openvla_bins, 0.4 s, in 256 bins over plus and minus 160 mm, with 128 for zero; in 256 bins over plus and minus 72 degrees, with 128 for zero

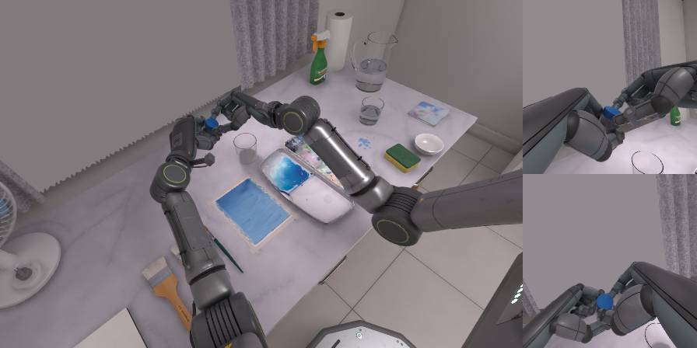R -124 -135 758, -78 47 42, -32 -87 38, 11, tips 23 39 147, 17 83 148, 8 54 74, -12 51 67, -26 49 61. L -142 -123 801, 43 -16 89, 41 91 -3, 0, tips 32 -43 144, 20 -64 145, 7 -54 71, -12 -52 66, -26 -50 60. Camera 728, -6 -63 -78

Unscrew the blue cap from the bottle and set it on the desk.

129 127 128 130 126 125 0 127 128 128 128 127 128 128 128 128 128 128 128 128 128 128 128 128 128 127 129 129 0 128 128 128 128 128 128 128 128 128 128 128 128 128 128 128
